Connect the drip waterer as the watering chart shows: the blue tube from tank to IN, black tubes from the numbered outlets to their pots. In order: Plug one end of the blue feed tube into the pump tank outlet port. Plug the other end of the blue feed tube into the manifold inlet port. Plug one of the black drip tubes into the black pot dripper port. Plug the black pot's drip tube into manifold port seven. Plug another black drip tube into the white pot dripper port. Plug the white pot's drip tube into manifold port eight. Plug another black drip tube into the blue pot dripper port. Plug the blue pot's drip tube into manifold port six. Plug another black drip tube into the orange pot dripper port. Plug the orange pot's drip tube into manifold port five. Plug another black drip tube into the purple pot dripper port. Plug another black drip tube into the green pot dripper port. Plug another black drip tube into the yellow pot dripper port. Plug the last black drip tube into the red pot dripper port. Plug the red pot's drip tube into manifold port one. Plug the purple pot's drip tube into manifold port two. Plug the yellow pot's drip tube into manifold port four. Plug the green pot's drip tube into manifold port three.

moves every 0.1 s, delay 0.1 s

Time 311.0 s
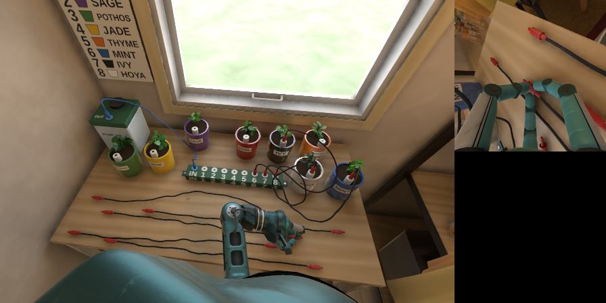C552 R557686308568573493428569507012t500489648i513507651m486508650e509649248 E541552

Rm497502501
R502500499
R502501499
R502503500i499500500
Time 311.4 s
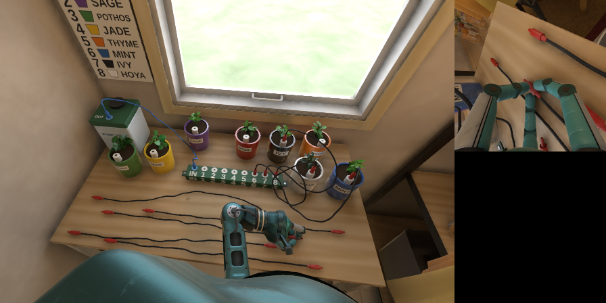C552 R557686308568573493428569507013t500489648i514508652m484509651e509649248 E541552

R501504500
hold
hold
Rt500496504i502501501m500500502
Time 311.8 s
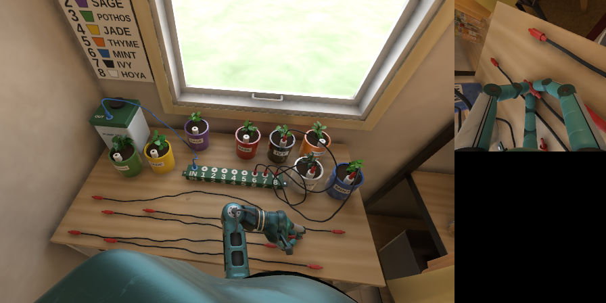C552 R558686308568573493428569508012t500489648i513507651m485509650e509649248 E541552

hold
Rt500498503m496502502
Rt500502501
Rt500503501
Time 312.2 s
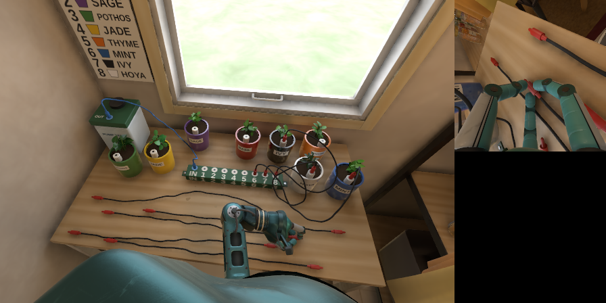C552 R558686308568573493428569508014t500486652i513507651m486508651e510649248 E541552

Rt500504501
Rt500507496i491495496m507496497
Rt500518489i477487485m522487487
Rt500527480i465480471m534480474
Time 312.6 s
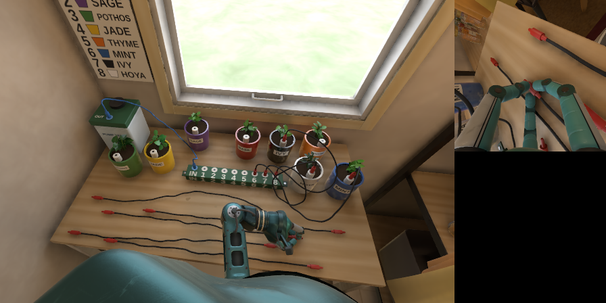C552 R558686308568573493428569508008t500492651i511506651m486508650e509649248 E541552

Rt500526480i464479467m535480469
Rt500522484i467481471m532481473
Rt500518487i468482472m531482474
R501504500t500518487i467481471m532482473
